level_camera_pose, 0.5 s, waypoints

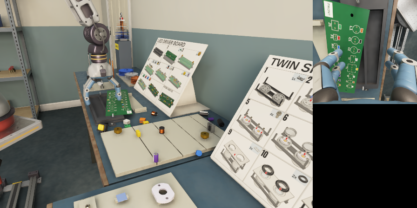R -219 289 794, 0 100 0, -92 0 -40, 107, tips 18 -61 147, 18 61 146, -18 61 146, -18 -61 146. Base. Camera 339, 0 37 93, 100 0 0
R445572449500600500408500460107t500500500i500500500m500500500r500500500 B500500500

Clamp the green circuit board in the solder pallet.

R446574449501600500408500462107t500500499
